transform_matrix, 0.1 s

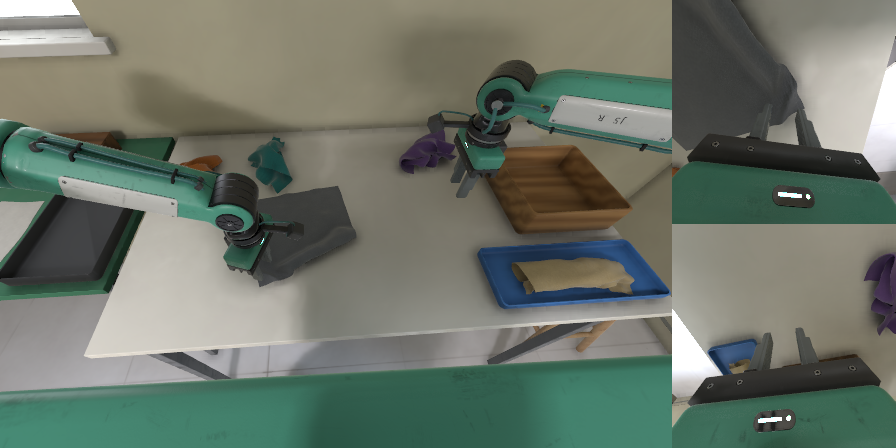R 547 -294 137, 0 0 -100, 100 -3 0, 35. L 427 140 34, 0 0 -100, -95 31 0, 35. Head -3 53. Camera 129 -5 572, 60 -3 -80, -5 -100 0
right matrix: 0.025 1.000 0.004 0.547 1.000 -0.025 -0.002 -0.294 -0.002 0.004 -1.000 0.137; gripper: 0.035
left matrix: -0.306 -0.952 0.004 0.427 -0.952 0.306 0.001 0.140 -0.002 -0.004 -1.000 0.034; gripper: 0.035
head: -0.050 0.923

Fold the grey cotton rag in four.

right matrix: 0.121 0.993 0.002 0.559 0.993 -0.121 -0.002 -0.260 -0.002 0.002 -1.000 0.128
left matrix: -0.188 -0.982 0.003 0.442 -0.982 0.188 0.002 0.145 -0.003 -0.003 -1.000 0.049
